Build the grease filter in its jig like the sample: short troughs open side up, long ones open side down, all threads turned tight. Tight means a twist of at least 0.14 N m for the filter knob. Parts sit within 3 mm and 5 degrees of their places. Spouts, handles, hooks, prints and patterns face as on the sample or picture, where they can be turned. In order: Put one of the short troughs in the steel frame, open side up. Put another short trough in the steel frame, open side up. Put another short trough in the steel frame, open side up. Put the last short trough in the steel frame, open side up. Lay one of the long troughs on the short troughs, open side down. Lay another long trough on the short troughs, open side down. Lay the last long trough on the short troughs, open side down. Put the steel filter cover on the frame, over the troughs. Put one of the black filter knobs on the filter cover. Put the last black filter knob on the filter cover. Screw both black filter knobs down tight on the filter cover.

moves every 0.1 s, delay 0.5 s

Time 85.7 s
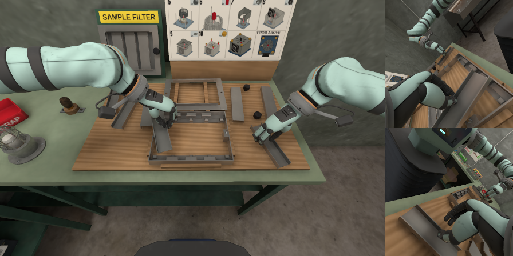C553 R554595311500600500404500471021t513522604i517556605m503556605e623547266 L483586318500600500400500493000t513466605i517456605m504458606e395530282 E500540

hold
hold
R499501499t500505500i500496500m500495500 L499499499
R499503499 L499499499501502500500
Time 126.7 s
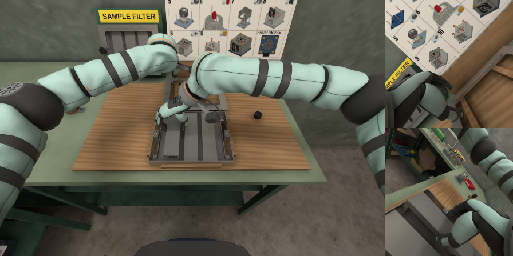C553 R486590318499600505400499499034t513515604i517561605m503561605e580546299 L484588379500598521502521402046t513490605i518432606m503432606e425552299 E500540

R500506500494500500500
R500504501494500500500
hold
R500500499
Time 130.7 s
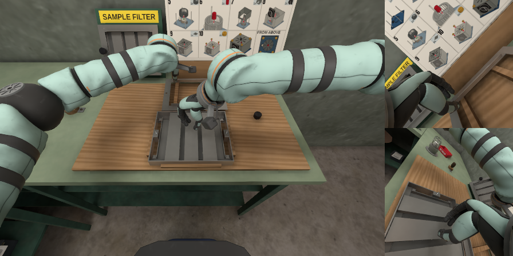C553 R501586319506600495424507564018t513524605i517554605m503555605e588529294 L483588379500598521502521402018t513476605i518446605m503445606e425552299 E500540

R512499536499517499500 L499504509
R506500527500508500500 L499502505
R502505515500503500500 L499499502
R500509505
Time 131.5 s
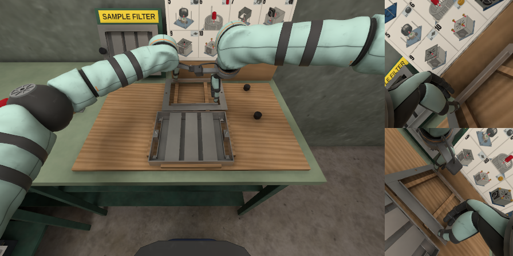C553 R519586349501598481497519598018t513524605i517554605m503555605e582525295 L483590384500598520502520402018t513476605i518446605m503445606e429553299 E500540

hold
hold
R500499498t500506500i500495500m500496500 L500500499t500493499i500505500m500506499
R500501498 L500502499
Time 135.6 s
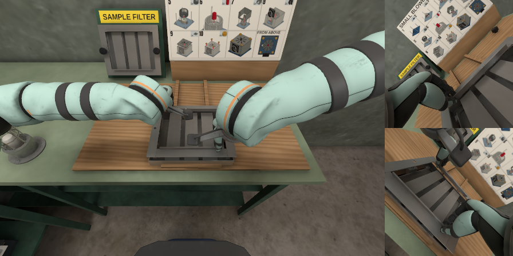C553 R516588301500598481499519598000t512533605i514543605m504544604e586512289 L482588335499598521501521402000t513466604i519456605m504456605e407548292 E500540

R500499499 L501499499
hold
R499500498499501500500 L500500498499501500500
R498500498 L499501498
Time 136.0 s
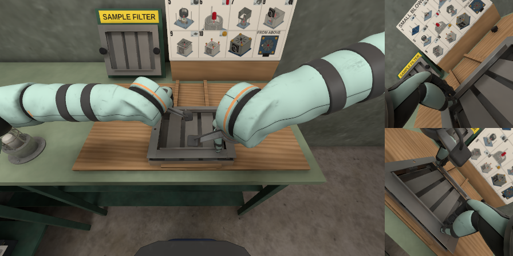C553 R516588301500598481499519598000t512533605i514543605m504543604e586513289 L481588335499598521501521402000t513466604i519456605m504456605e407549292 E500540

R499500499 L499500499
R500501499 L500500499
R500503499 L501502498
R500504499 L501504498
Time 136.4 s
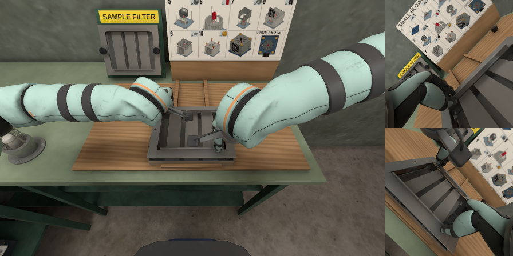C553 R516589301500598481499519598000t512533605i514543605m504543604e586513289 L482589335500598521501521402000t513466604i519456605m504456605e407549292 E500540

R500505499 L500505498
R500505499 L500504498t503483493m500508496
R500502499500500499500 L501502499
R500500499 L501500499
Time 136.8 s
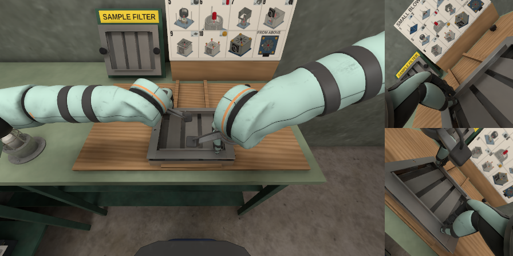C553 R516590301500598480500520598000t512533605i514543605m504543604e585513289 L481590335500598520500520402000t513466604i519456605m504456605e407550292 E500540

L500499498
hold
hold
hold
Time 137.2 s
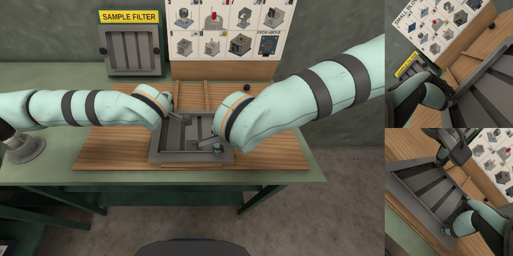C553 R516593301500598480500520598000t512533605i514543605m504543604e585515291 L481593335500598520500520402000t513466604i519456605m503456605e407552292 E500540

Rt501511496i502492497m500498499 Lt501491497i498506498m501504498
R500498499t500501500i500499500m500499500 Lt500499500i500500501m500501500
Rt500499500i499501500m500501500 Lt500501500i500499500m500499500
R500497499t500499500i499502500m500502500 L500497499t500501500i501498500m500498500
R500495499t500499500i499502500m500503500 L500495499t500502500i501498499m500498500
R500492499t500498499i499505500m500504500 L500491499t500502499i501497499m500497499
R501485499500499500500t501493499i500514500m500509501 L499484498t500509500i500491500m500491500
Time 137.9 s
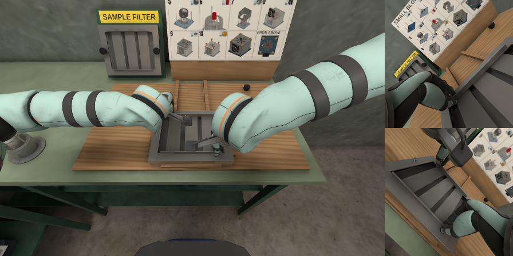C553 R516593301501598480500520598000t512533605i514543605m504543604e584515291 L481593335500598520500520402000t513466604i519456605m503456605e407552292 E500540

R503480500501497500500t501488499i501518499m500514501 L496479498500502500500t500514500i499486500m500486500
R508485505501491500500t501484500i501519499m500518501 L484483497499508500500t500518500i499482500m500482500
R514494512502484501500t500484500i502518499 L470490496497514500500t500518500i499481500m500483500
R521498520503476501500t500489500m499511500 L456494495494521501500t500514500i499485500m500486500
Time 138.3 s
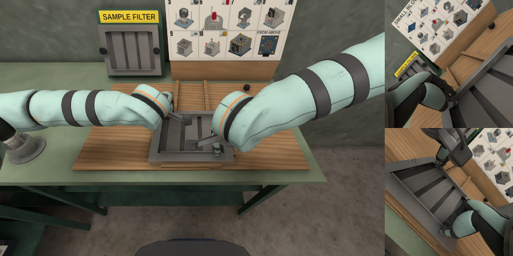C553 R516592301501598480500520598002t512530605i514543606m504545604e584515291 L481592335500598520500520402002t513469605i519454605m503454606e407552292 E500540

R526499524504470501500m499505500 L446494494493526503500m500491500
R529499525504468501500i502502500 L441493493494529504500
R530499526504467502500m500501500 L441492493494529504500
R531499526504466502500 L446492495494526504500
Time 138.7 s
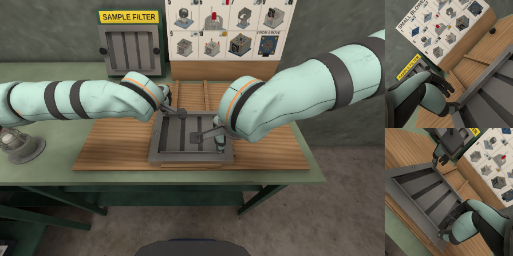C553 R517586303502598481493519598027t512520605i515558605m504559605e589513288 L478586335501598519495519402027t513481605i519441605m503441605e402548290 E500540

R531499527504466503500 L456494496495521503500
R531499528503466503500 L471496498497514502500
R531499528503466503500 L485497499499507502500
R530499527503466504500 L494498499499503501500
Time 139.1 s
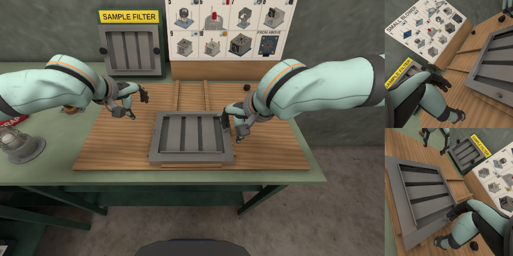C553 R528586313506599487453514587048t512509605i516570605m503569605e608523279 L456584332503600508459509409055t513495605i518427605m503427605e380543269 E500540

R528499525502467504500
R522500519501474503500
R516503513501481502500
R509509506501490501500e493508509 L500499498
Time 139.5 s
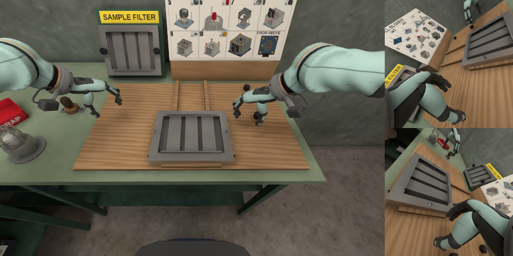C553 R542586326506600495416508553048t512509605i518570605m503570605e617531273 L437582330501600501432501427056t513495605i518426605m503426605e373538256 E500540

R503513502501496500500e496506505
R500511500
R500507499
R500503498
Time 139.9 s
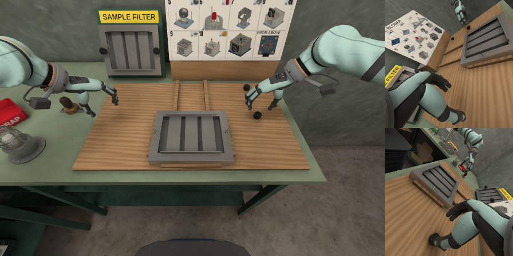C553 R554586337501600499400501509048t512509605i518570605m503570605e615539276 L435581330500600500430500429056t513495605i518426605m503426605e373538255 E500540

hold
hold
R500498499
Rt500503500i500497500m500497500
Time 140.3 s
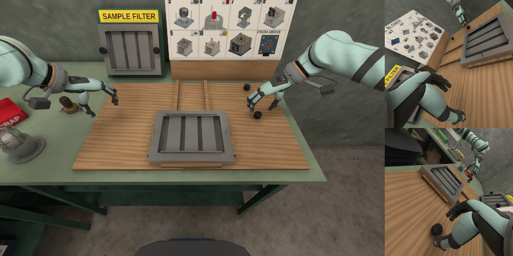C553 R556591340500600500400500499048t512509605i518570605m503570605e614541278 L435581330500600500430500429056t513495605i518426605m503426605e373538255 E500540

R500500499t500505500i500495500m500495500
R500503499t500505500i500495500m500495500
R500508499t500505500i500495500m500495500
R500512499t500504500i500495500m500495500
R500511498t500504500i500496500m500495500
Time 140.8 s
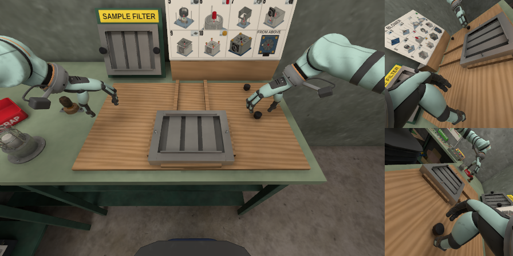C553 R556592340500600500400500499048t512509605i518570605m503570605e614542278 L435581330500600500430500429056t513495605i518426605m503426605e373538255 E500540

R500508498t500504500i500496500m500495500
Rt500504500i500496500m500495500
Rt500505500i500496500m500495500
Rt500505500i500496500m500495500
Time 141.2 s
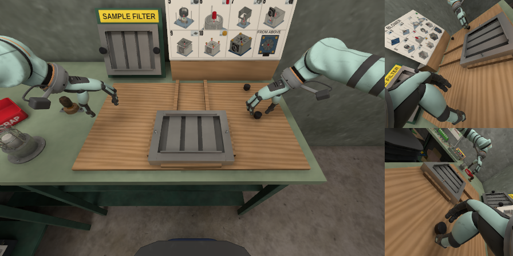C553 R556595340500600500400500499037t513514605i518564605m504564605e614543279 L435581330500600500430500429056t513495605i518426605m503426605e373538255 E500540

R500499499t500505500i500496500m500495500
Rt500501500i500496500m500497500
Ri500498500m500500499
R500498499t500507498i500498499m500498499
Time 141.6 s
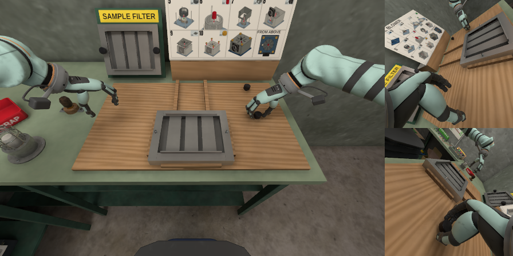C553 R556599339500600500400500499027t513518605i518559605m504558605e614545279 L435581330500600500430500429056t513495605i518426605m503426605e373538255 E500540

R500495499t501514496i500494498m500496498
R500484499t502519494i500491497m500494498
R500473498t501516495
R498468497t501515496m500493498
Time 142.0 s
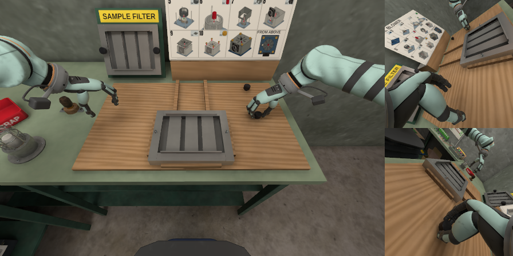C553 R556599339500600500400500499022t513520605i518555605m503554606e614545279 L435581330500600500430500429056t513495605i518426605m503426605e373538255 E500540

R492468497t500509498i499494498m500495498
R478479494e492490507
R464491490499499500500e488493511
R453496487m501496499e484498515
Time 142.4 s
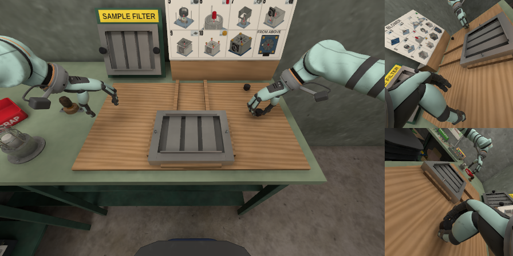C553 R556594339500600500400500499018t513524604i518555605m503554605e614544278 L435581330500600500430500429056t513495605i518426605m503426605e373538255 E500540

R446498485500498500500e480500518
R444499484t501512497e477500519
R443499484500498501500t501513496i500493498m500495498e473499520
R443498484500498501500t501515496i500492498m500494498e468498521
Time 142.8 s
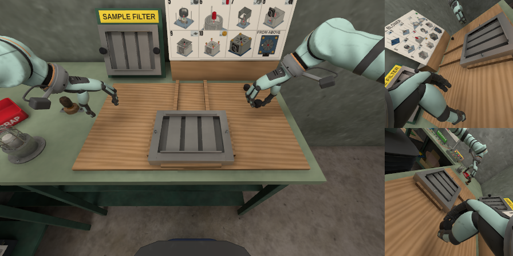C553 R549584338500600500400500499019t513523604i517554605m503554605e612538279 L435581330500600500430500429056t513495605i518426605m503426605e373538256 E500540

R443499484t501516496i500491498e466498520
R443499484501498501500t501515496e463498519
R443499484
R444499485500498501500
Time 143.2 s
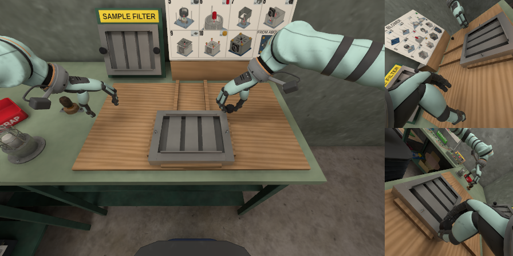C553 R525584331501600500400501496019t513523604i517554605m504554605e605537286 L435581330500600500430500429056t513495605i518426605m503426605e373538255 E500540

R446499485
R453499487
R464499490501499501500
R480502494e479501503
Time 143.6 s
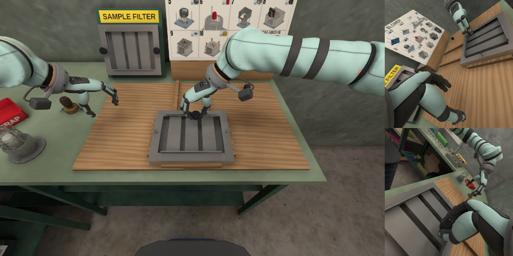C553 R499584324500600500400500493018t513524604i518554605m503554605e589535295 L435581330500600500430500429056t513495605i518426605m503426605e373538255 E500540

R492505497t500512497i499493498
R498505498t500511497i499494498
R501504499500500500500t500510497m501495498
hold
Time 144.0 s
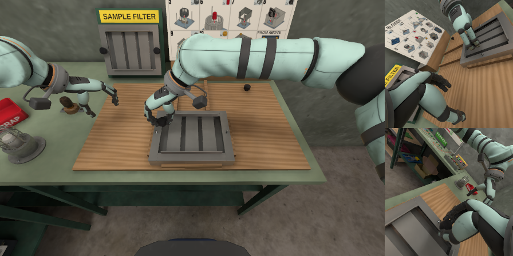C553 R477584319500600500400500491018t513524604i518554605m503554605e571534300 L435581330500600500430500429056t513495605i518426605m503426605e374538255 E500540

hold
hold
hold
hold
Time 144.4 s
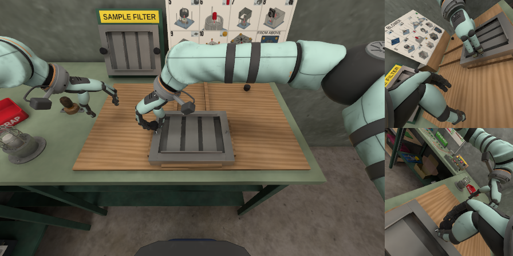C553 R472587318500600500400500491018t513523604i518554605m503554605e565535301 L435582330500600500430500429056t513495605i518426605m503426605e373538256 E500540

hold
R502499499
hold
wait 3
R501499498501500500500
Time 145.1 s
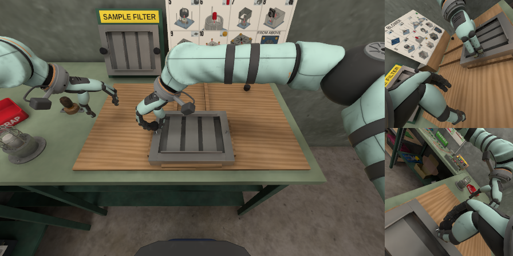C553 R473587318500600500400500491019t513523604i518554605m504554605e565535301 L435582330500600500430500429056t513495605i518426605m503426605e373538256 E500540

R501501498
R501501498501500499500
R501501498 L501498499
R501500499501500500500
R501500499
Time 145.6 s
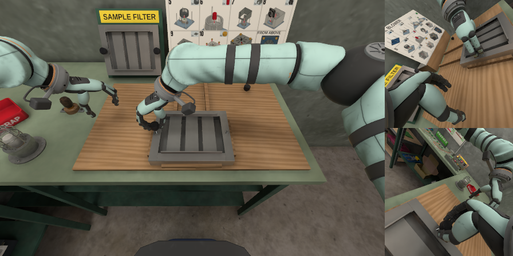C553 R473587318500600500400500491019t513523604i518554605m504554605e565535301 L435582330500600500430500429056t513495605i518426605m503426605e373538256 E500540

R501500499
R501501499
R501501499
R501501498
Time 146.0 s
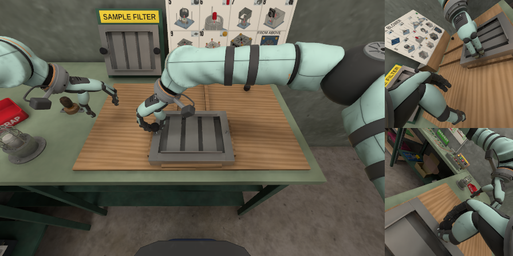C553 R473589317501600501400501491019t513523604i518554605m504554605e565535301 L435582330500600500430500429056t513495605i518426605m503426605e373538256 E500540

hold
hold
hold
R501500499
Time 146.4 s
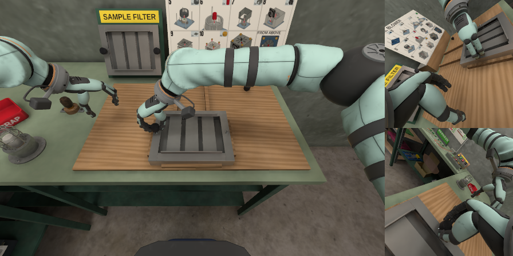C553 R473589318501600502400501491019t513523604i518554605m504554605e565536301 L435581330500600500430500429056t513495605i518426605m503426605e373538256 E500540

R501502499
R501501499500503500500
R501499499500507500500
R501499499500518500500
R501499499501529500500
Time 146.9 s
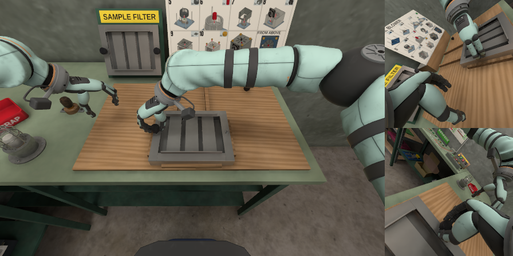C553 R473590317501600502400501491019t513523604i518554605m504554605e565536301 L435581330500600500430500429056t513495605i518426605m503426605e373538256 E500540

R500499499501537500500t501512497
R500499500500542500500t501514496i500492498m500494498
R500499500500539501500t501516496
R501498500500533501500
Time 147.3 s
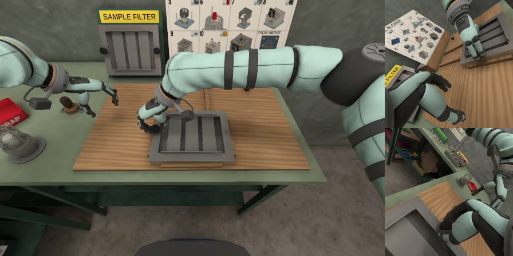C553 R473591317501600502400501496019t513523604i518554605m504554605e565535301 L435582330500600500430500429056t513495605i518426605m503426605e373538256 E500540

R501499500500523500500e483489495
R501499500500512500500t501513496i499493498m500495498
R501499499t501512497i499495499
R501499499500501500500t501513496i499494498
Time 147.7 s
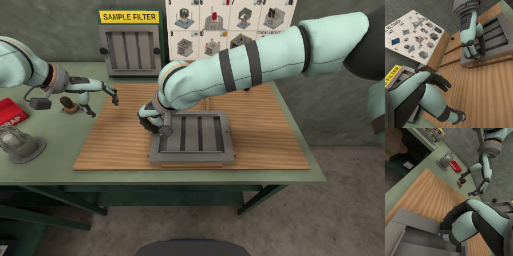C553 R473591318502600502412501548018t513523604i518554605m504554605e560519298 L435581330500600500430500429056t513495605i518426605m503426605e373538256 E500540

Rt501515495i499492497
Rt501516495m500494498
Rt500512497i500494498m500496499
R501498499t500504500i500498500m500499500
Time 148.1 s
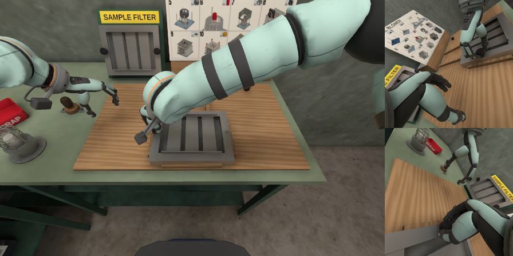C553 R473591318502600501434501575018t513523605i518554605m504554605e554513295 L435582330500600500430500429056t513495605i518426605m503426605e374538256 E500540

Rt500499500i500501500m500501500
R501498499t500499500i500501500m500501500
R501498499t500498500i500502500m500502500
R501496499t500498500i500502500m500503500
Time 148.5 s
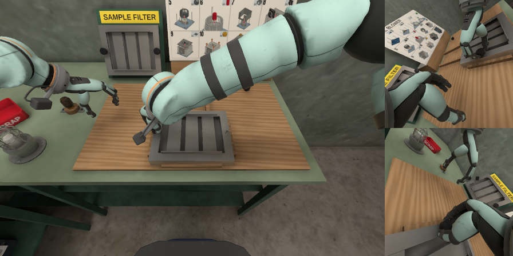C553 R473591318502600501435501576018t514523604i517554605m504553605e554513295 L435582330500600500430500429056t513495605i518426605m503426605e374538256 E500540

R501492499t500495500i500506500m500507500
R502484499t500489500i500511500m500512500
R504479501i500511500m500512500
R512484506500499500500i500508500
R521492513500498500500t499497500
R533497523499496501500
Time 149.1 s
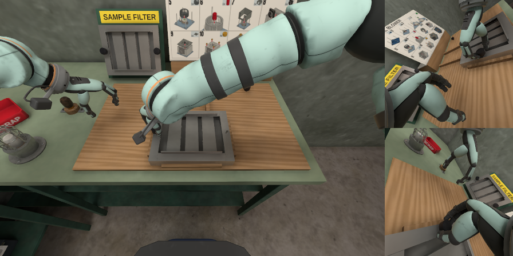C553 R473591318502600501435501576024t513520605i518557605m503556605e554513295 L435582330500600500430500429056t513495605i518426605m503426605e374538256 E500540

R543498530499495501500
R548499532500494500500
R549499533500494500500e539513496
R549498533500495500500
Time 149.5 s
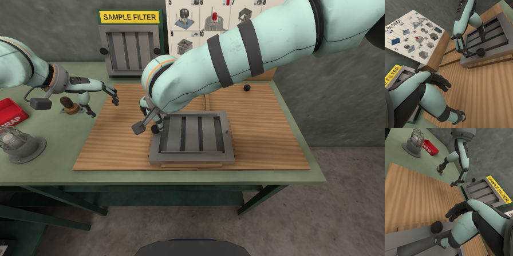C553 R475584320502600501434501576045t513510605i518568605m503569605e558509293 L435582330500600500430500429056t513495605i518426605m503426605e374538256 E500540

R549498533501494500500
R549499534501494500500
R549499534500494500500
R549499534500494500500
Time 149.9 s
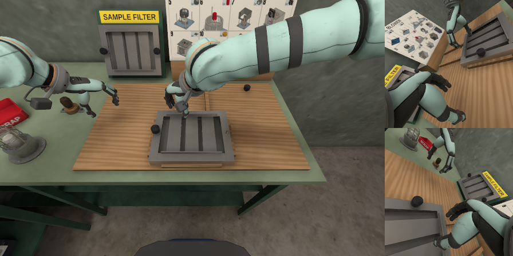C553 R492583332501600500429501570048t512509605i518569605m503570605e575514294 L435582330500600500430500429056t513495605i518426605m503426605e373538256 E500540

R549499533500494500500
R549499533501494500500
R548499533501494500500
R546499532500494499500
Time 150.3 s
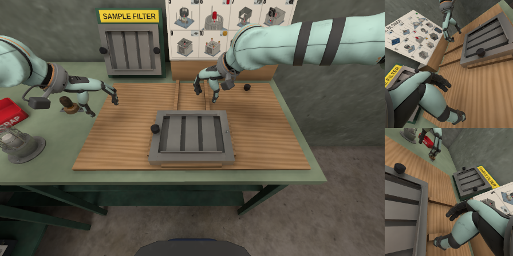C553 R513583348501600500423500564048t512509605i518569605m503570605e590522291 L435581330500600500430500429056t513495605i518426605m503426605e373538255 E500540

R541499529501495499500
R529504520501497500500
R518509511501498500500
R509515504e488518507
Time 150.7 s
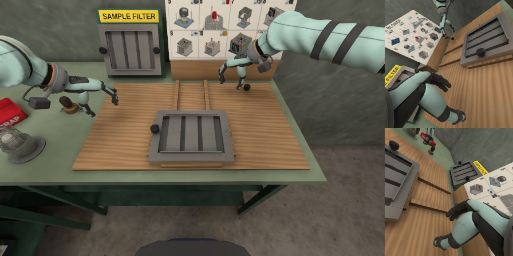C553 R535583363500600500418500557048t512509605i518569605m503570605e596533291 L435581330500600500430500429056t513495605i518426605m503426605e373538255 E500540

R502517500
R500514498500500499500
R500507498
hold
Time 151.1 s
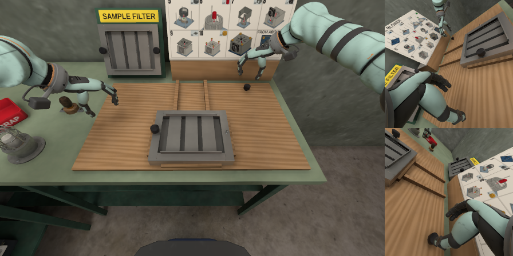C553 R552584376499600500414499550048t512509605i518569605m503570605e589540295 L435581330500600500430500429056t513495605i518426605m503426605e373538255 E500540

R500499498
hold
hold
hold
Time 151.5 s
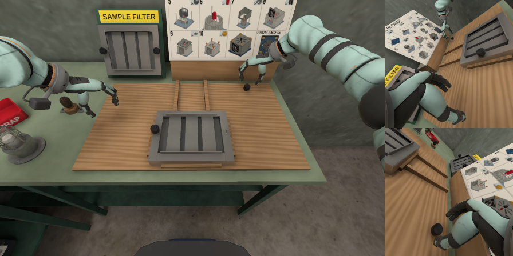C553 R555592378500600500413500549048t512509605i518569605m503570605e587547296 L435581330500600500430500429056t513495605i518426605m503426605e373538255 E500540

hold
R499498497
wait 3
R500501498t500506500i500495500m500495500 L504498498501500500500
R499504498 L510498497502500499500
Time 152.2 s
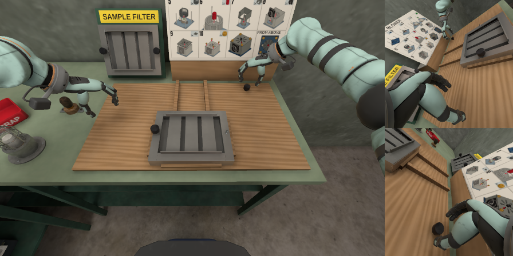C553 R555592378500600500413500549048t512509605i518569605m503570605e587547296 L435581330500600500430500429056t513495605i518426605m503426605e373538255 E500540

R500508498i500495500m500495500 L523498494504500496500
R500512497t500505500i500495500m500495500 L536499492506501494500
R500511497t500505500i500495500m500495500 L547498489508501492500
R500507498i500495500m500495500 L554498488509501491500
R500503498t500505500i500496500m500495500 L552499488508501491500
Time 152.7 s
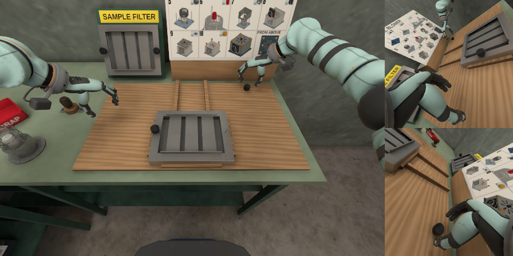C553 R555593378500600500413500549046t512510605i518568605m503569605e587547296 L436581330500600500430501429056t513495605i518426605m503426605e373538255 E500540

Rt500505500i500496500m500495500 L544500489507501491500
Rt500506500i500496500m500495500 L530503492505501494500
Rt500506500i500496500m500495500 L516507496503500497500
Rt500501499i500495500m500494499 L507510498502500498500
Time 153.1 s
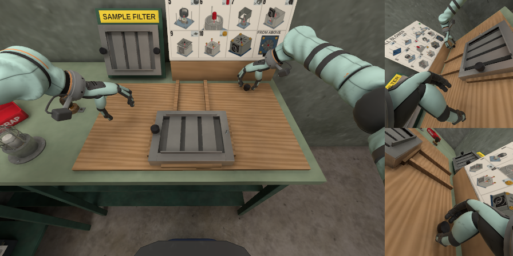C553 R554598377500600500413500549033t513516605i518562605m503562605e587550296 L451581327508599509430512430056t513495605i518426605m503426605e374541259 E500540

Rt500505498i500498499m500498499 L502510498
R500495498t501512497i500496499m500498499 L500507499
R500491498t502519494i500493497m500497498 L500502499
R500480498t501518495i499491498m500495498 L500500499
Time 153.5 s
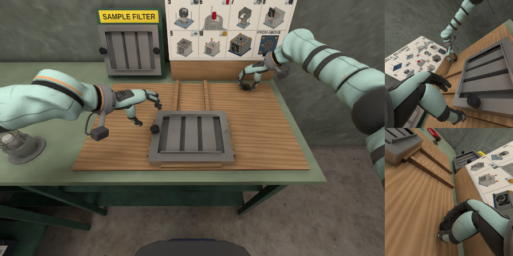C553 R554599377500600500413500549022t513522605i518557605m503556606e587550296 L470582323519596519431527433056t513495605i518426605m503426605e378548267 E500540

R500468497i499490497m501493497
R497467492500498500500
R493473484500496500500
R486484471500491500500t501515495
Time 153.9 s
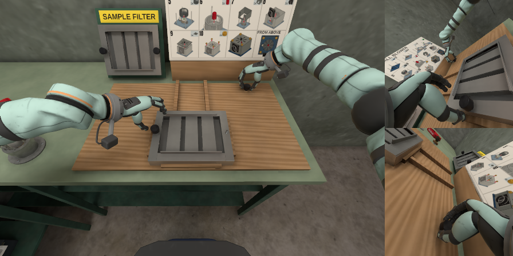C553 R554598377500600500413500549020t513523604i518555605m503555605e587550296 L472587323521596521432530433056t513495605i518426605m503426605e379553267 E500540

R481494457500486500500e526495486
R477498448500483501500e526496485
R474499445499481501500e520498486
R473500444499481500500
